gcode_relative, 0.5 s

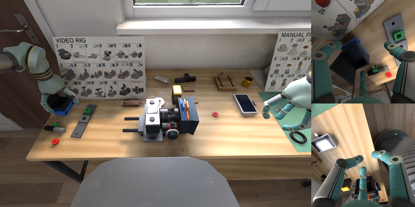R 357 -399 190, 0 0 -100, -64 77 0, 32, tips 0 -8 147, 28 16 147, -27 16 147. L 556 420 59, 0 0 -100, -14 -99 0, 111, tips 0 63 146, 55 -32 146, -55 -31 147. Base. Head -1 49. Camera 103 -2 567, 65 -1 -76, -2 -100 0

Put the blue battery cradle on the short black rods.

T1 G91 G1 X0.2 Y0.3 Z0.1 A0.0 B0.0 C0.0 S32.1
T2 G91 G1 X-0.5 Y1.0 Z-27.1 A0.0 B0.0 C0.0 S110.2
